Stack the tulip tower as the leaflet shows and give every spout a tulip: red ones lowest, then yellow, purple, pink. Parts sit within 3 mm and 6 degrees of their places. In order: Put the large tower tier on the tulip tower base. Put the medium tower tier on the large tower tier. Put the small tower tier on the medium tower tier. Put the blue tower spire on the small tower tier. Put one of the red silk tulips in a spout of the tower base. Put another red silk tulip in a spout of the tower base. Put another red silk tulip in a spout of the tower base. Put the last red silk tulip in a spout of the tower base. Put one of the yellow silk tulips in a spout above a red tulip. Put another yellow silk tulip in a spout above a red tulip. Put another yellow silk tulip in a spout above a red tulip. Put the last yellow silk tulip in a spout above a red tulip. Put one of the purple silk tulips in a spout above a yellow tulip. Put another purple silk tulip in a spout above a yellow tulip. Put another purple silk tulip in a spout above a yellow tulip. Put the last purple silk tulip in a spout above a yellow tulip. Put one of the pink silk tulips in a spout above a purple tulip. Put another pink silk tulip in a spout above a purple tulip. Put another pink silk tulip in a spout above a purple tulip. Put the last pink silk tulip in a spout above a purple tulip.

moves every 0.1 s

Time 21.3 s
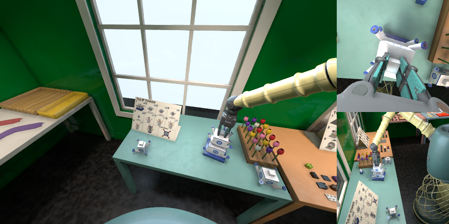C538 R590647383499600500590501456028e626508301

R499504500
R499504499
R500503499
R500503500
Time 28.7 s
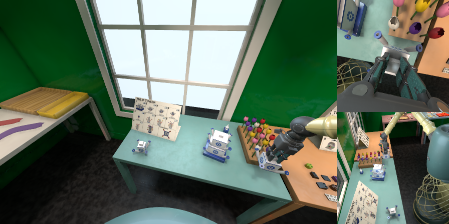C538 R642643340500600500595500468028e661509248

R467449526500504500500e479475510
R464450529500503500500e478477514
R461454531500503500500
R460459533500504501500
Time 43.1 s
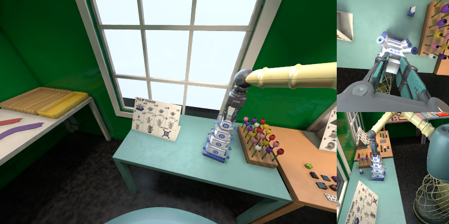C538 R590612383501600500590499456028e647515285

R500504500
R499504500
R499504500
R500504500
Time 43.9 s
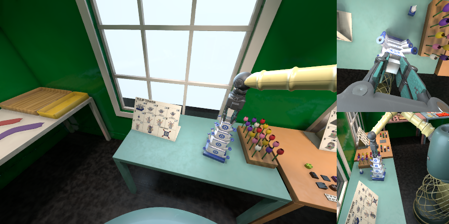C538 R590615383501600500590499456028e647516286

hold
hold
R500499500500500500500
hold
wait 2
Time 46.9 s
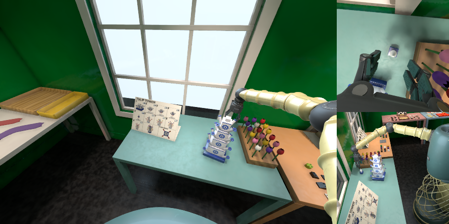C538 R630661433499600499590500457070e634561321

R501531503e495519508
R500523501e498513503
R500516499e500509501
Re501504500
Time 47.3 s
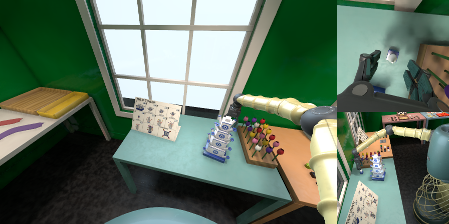C538 R630672434500600500590500457070e632568323

R499501500
hold
hold
R500510500500499500490
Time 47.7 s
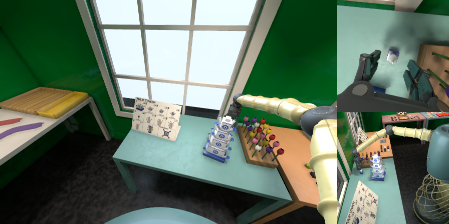C538 R630672434500600500590500457070e632568323

R499521500
R499529500
R499530500
R499531499
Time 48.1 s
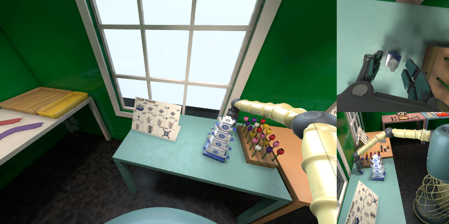C538 R630683434500600500591500458060e630575325

R499530500
R500524500
R500518500e498515501
R500508500
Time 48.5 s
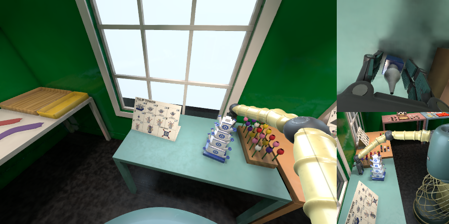C538 R630694434500600500591500458060e628583326

hold
R499499500
R499500500500500499468
hold
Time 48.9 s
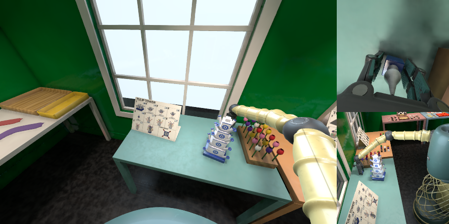C538 R630695434500600500591500458046e628584327

hold
hold
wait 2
R499488499
R498474498
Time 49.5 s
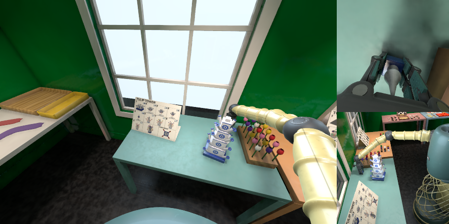C538 R630695434500600500591500458040e628582326

R495458494
R492449488e517461486
R489441485e519457482
R486439483499500501500
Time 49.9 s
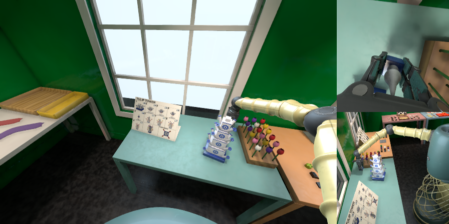C538 R627673430501600501591500458040e635565321

R485437481
R485438480e512457479
R484438480e511460478
R484439479499501501500e508460478
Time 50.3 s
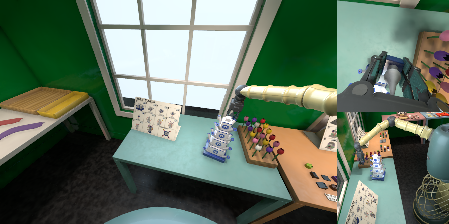C538 R621647422501600501591500458040e641546311

R483439479e506461478
R483438478499501500500e505463477
R482439477e503465477
R481441476e502467477
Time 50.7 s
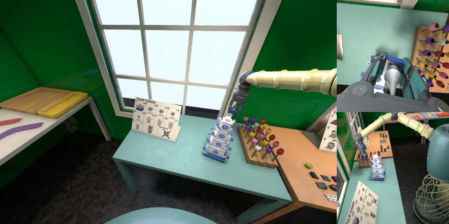C538 R615624414501600501590500457040e643529301

R479443474e502468476
R477445471499501500500e502469475
R472452465e502470474
R468462460e502473473
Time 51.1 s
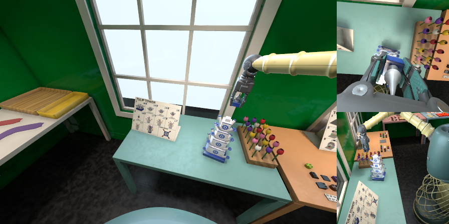C538 R604598400501600501590500456040e644516289

R467483458e504481476
R469502460e505490482
R478518471498500501500e505498491
R486525483e504505500
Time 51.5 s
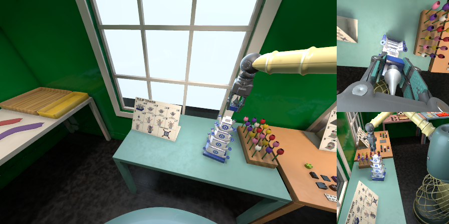C538 R592597385501600501590499456040e646510281

R493525493
R497522498
R500516500
R500511500
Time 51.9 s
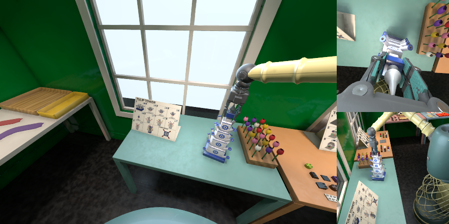C538 R590606383500600500590499456040e647513283

R499506500
R499503500
hold
hold
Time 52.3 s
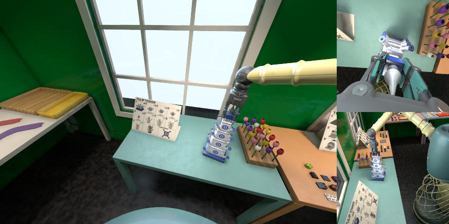C538 R590608383500600500590500456040e646513284

hold
R499500500
R499502501
R499503502
R500504502
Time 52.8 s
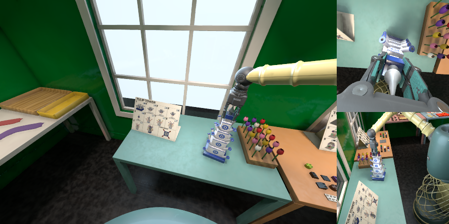C538 R590609383500600500590499456040e646513284

R500505500e502505501
R500505499
R499505500
R499505500
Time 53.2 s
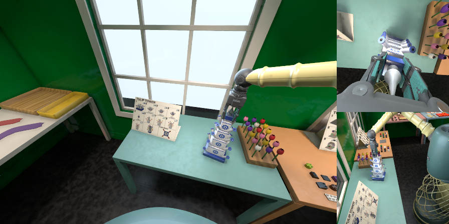C538 R590612383500600500590500456040e646514285

R499505500
R499505500
R500505500
R500505500
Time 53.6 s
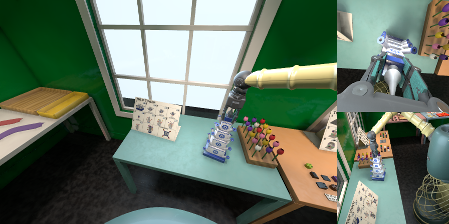C538 R590614383500600500590500456040e646515286

R499505500
R499505500
R500504500
hold
hold
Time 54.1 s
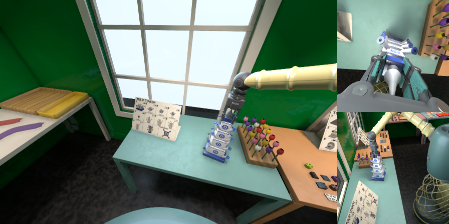C538 R590615384501600500590499456040e646515286

R500500501500500500500
hold
hold
hold
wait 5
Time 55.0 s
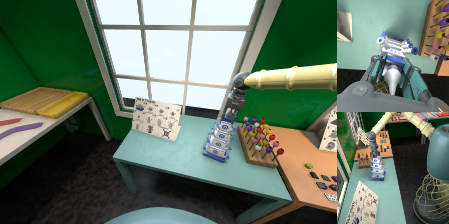C538 R590615384501600500590499456040e646515286

R499500500500500500518
hold
hold
hold
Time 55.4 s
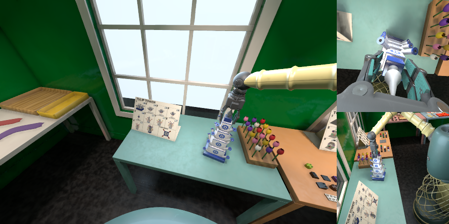C538 R590615384501600500590499456058e646515286

R500494500
R500485499
R500474499500500500486
R500465500e499490491
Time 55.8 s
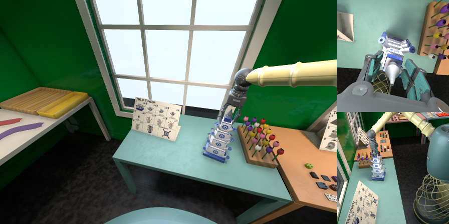C538 R590609383501600500590499456052e646512284

R506461508e499492493
R517461520e497495499
R531473527500499500500e499501503
R545489529501498500500e505510504
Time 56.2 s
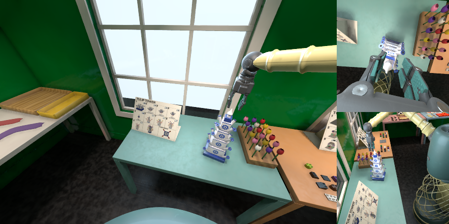C538 R595595389500600500590500456044e645511283

R555507524502497499500e511517502
R558521516503496499500e516522498
R557531510503494499500e519525495
R555536507503494498500e519525494
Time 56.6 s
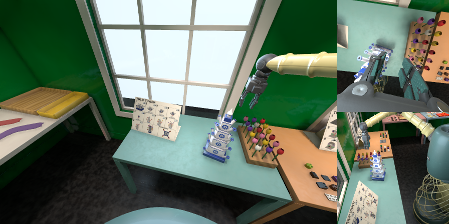C538 R621601398500600503593501462044e651519283

R554541505503495498500e519526495
R552542504503495498500e518527495
R551543503503494499500e516527495
R550545503503494499500e514528497
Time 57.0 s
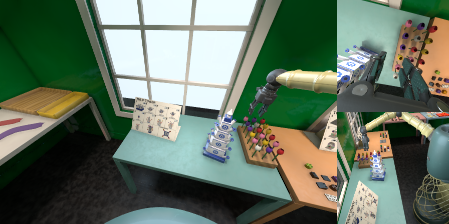C538 R644618400501600506595501470044e659531281

R548545504503495498500e513529499
R545543505503496498500e511529500
R540539504502497499500
R532533503502498499500
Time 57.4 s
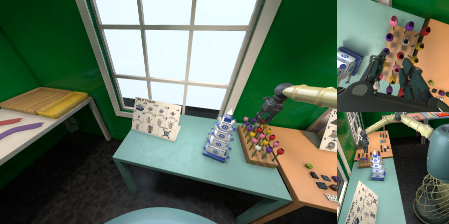C538 R663637402502600509597501476044e663543282

R522525503
R513520502
R505516501
R501516500
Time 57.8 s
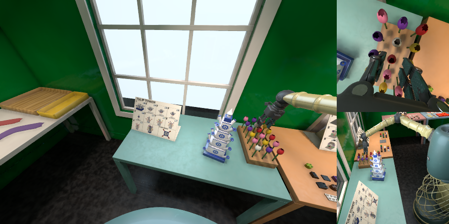C538 R670645403502599510597500477044e664548284

R500512500
hold
hold
hold
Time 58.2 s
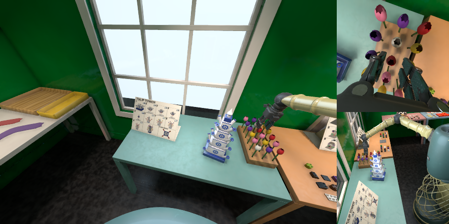C538 R671649403502599510597500477044e663549284

hold
R498509500e501506501
R496519500e501511503
R497526500e500513505
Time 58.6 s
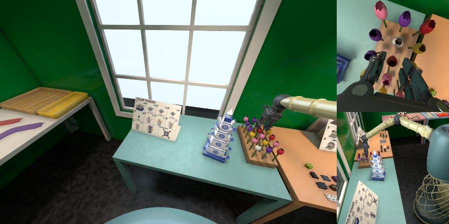C538 R670653403502599510597500477044e664552285

R499526500e499511506
R499521500e499509505
R499514500e500508503
R499508499
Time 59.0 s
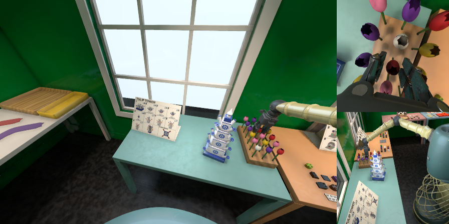C538 R670663403502599510597500477044e663556287

hold
hold
R499498500500500500481
R499499500
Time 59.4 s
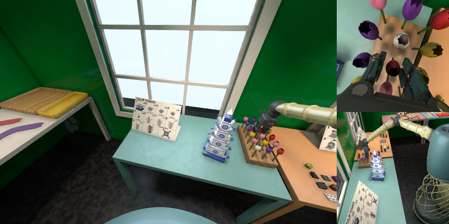C538 R670663403502599510597500477040e663556287

hold
hold
hold
hold
R500488500
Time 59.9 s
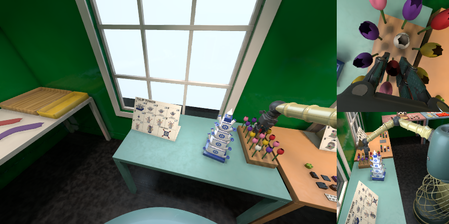C538 R670663403502599510597500477027e663556287

R500475500
R499463500
R497456499e501481490
R493447498500500499500e501476487
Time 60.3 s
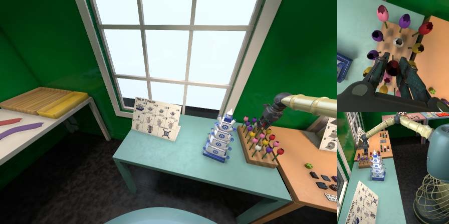C538 R669646402503599511597500477027e664549284

R488441495e500471485
R480437490500500497500e499466481
R473438485501500495500e499464477
R466444479502500494500e499464473
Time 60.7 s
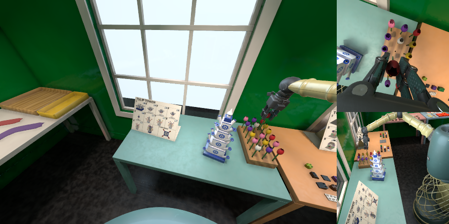C538 R662624399507599512597496477027e664536275

R461450474502500493500e497464473
R456458470502500492500e495466476
R451465467501500492500e494469477
R447473464501500492500e493471480
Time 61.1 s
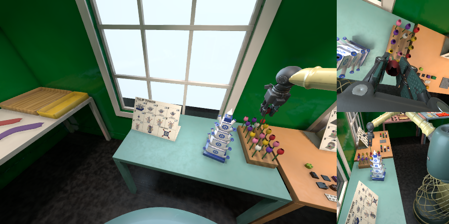C538 R641604384520597517596484476027e663521264

R445480464502500492500e491473484
R444488463502500492500e489474489
R442495463502500492500e485475496
R440501465501500492500e481475504
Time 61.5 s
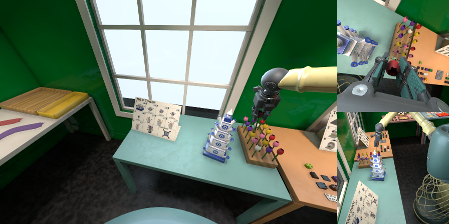C538 R618599369532592521593473475027e658510258

R439505466501501492500e477475512
R439510469502501492500e471474521
R439515472502500492500e465474530
R438520475502500492500e457476540
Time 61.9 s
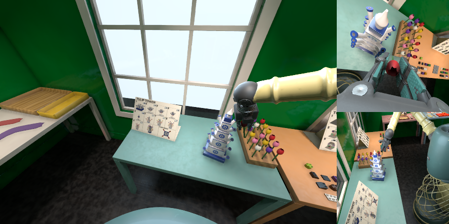C538 R592604356544587525589463474027e646499266

R438522480502500492500e450480548
R438525485501500493500e443486555
R438528491501500494500e437492559
R439532497501500495500e434501562
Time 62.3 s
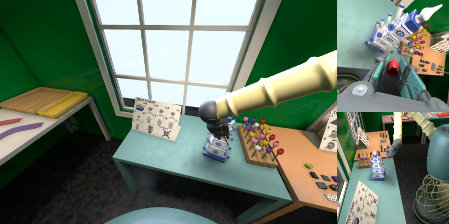C538 R566615351553580527584454472027e621492289

R441534505501500496500e435511560
R445536514501500498500e441520556
R451538522e448527550
R463538528e461531542
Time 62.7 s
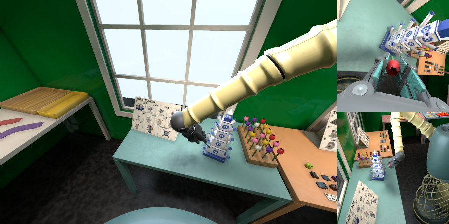C538 R543630358556578528582451471027e595499313

R477537530e474532534
R494531524e488525522
R505525516e499519513
R509516508e504512506
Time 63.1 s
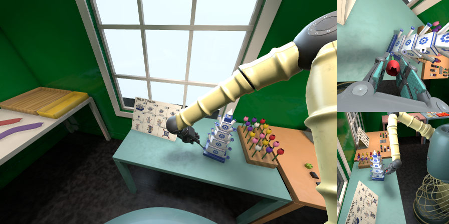C538 R540642366556578528583451472027e587510324

R507510504e505508503
R504506502e503505502
R503503501e502503501
R502501500e501501500
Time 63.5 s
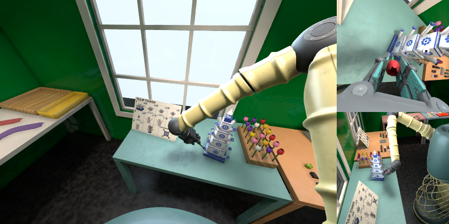C538 R543645367555578528583452472027e589512325

R501500500e500501500
hold
hold
hold
R501501500501499500500
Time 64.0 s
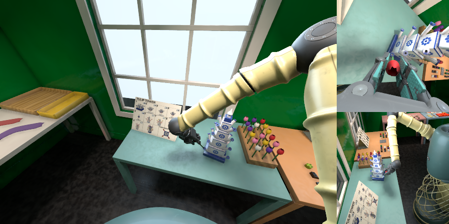C538 R543646367555578528583452472027e589512325

R502502500
R502503501501499501500
R502503501501499501500
R503503501502499501500
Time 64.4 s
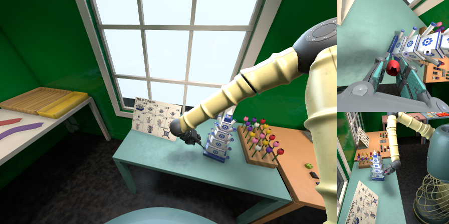C538 R544647368554578531584453472027e590513325

R503502501502499501500
R502503500501499500500
R502504500
R502504501
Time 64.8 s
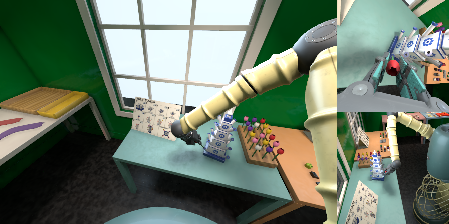C538 R545648368553578532584454472027e590513325

R502503501
R502503500
R503504500
R503504501
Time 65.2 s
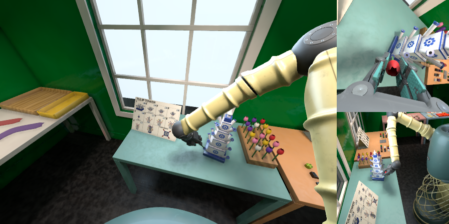C538 R546650368553578532584454472028e591514326

R502503501e504505501
R501502500
hold
hold
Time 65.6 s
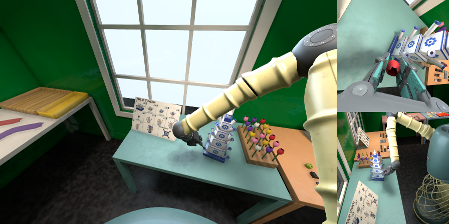C538 R547651369553578532584454472027e592515326

hold
R503505501
R507511503
R509515504
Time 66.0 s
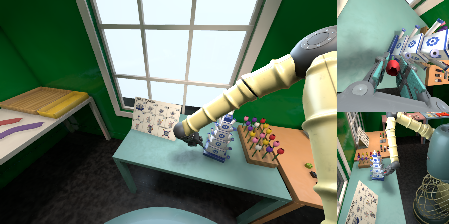C538 R548654369553578532584454473027e592517327

R510515504
R509512502
R506508501
R503504501
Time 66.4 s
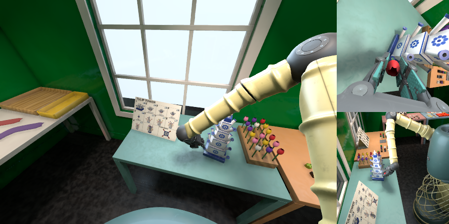C538 R552658370553578532584454472027e593520328

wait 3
R500500500
R501501500
R501502500e504504501
R500500500e500500500
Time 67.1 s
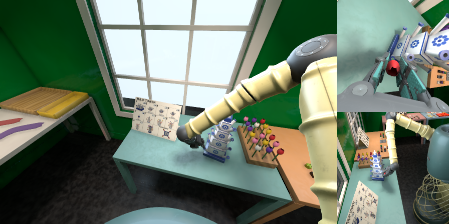C538 R552659370553578532584454472028e594521329

hold
hold
hold
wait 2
R500500500500500500516
